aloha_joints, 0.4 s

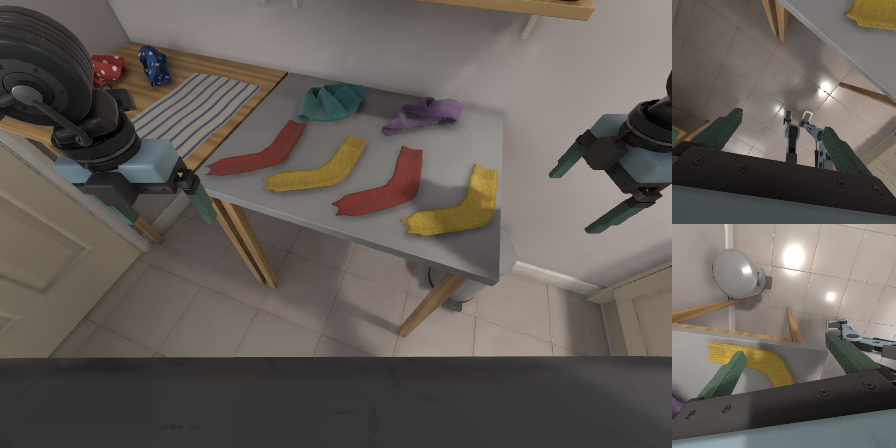R joints 113 70 -80 105 90 -97 -56, 471 -408 129, 0 -1 -100, -100 -1 0, 110. L joints 142 56 -108 123 -78 85 -116, 420 248 153, 1 0 -100, 0 -100 0, 110. Torso joints 395. Base. Head 0 56. Camera 188 -2 467, 56 0 -83, 0 -100 0
[2.470, 0.983, -1.885, 2.151, -1.364, 1.475, -2.019, 1.00, 1.980, 1.230, -1.388, 1.841, 1.573, -1.692, -0.975, 1.00, 0.395, 0.000, 0.000, 0.000, -0.003, 0.975]

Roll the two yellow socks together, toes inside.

[2.469, 0.984, -1.886, 2.147, -1.364, 1.475, -2.023, 1.00, 1.981, 1.226, -1.389, 1.839, 1.572, -1.694, -0.974, 1.00, 0.395, 0.037, 0.039, -0.056, -0.003, 0.972]
